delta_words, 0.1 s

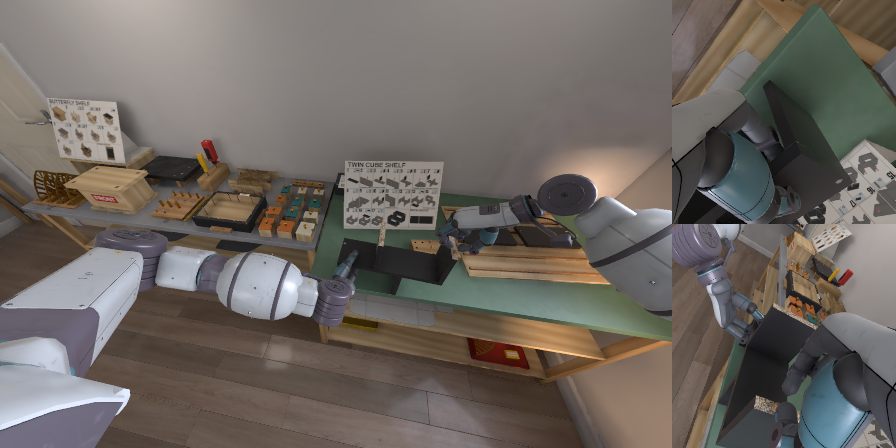R 328 486 393, -8 100 4, -90 -9 42, 2, tips 24 42 133, 27 74 135, 9 55 89. L 60 629 459, 42 0 91, 0 -100 0, 9, tips 20 -38 154, 29 -67 154, 6 -68 155. Base. Camera 751, 0 71 71, 100 0 0

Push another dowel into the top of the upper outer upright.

R up 21 tipaway 0 open 3t500498501i500501500m500499502 L down 2 tipaway 0 close 9t502479494i500509496m501507496 B500500500
